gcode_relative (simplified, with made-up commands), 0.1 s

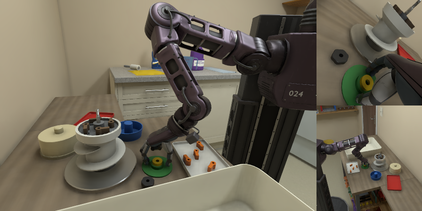R 282 -427 818, 0 0 -100, 1 -100 0, 49, tips 12 8 105, 21 69 106, 5 70 105, -9 34 51, -19 34 46. Base. Camera 680 -360 1139, -93 -16 -34, -18 98 4

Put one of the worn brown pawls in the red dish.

G91 G1 X-0.5 Y-0.9 Z10.9 A0.0 B0.0 C0.0 S47.9
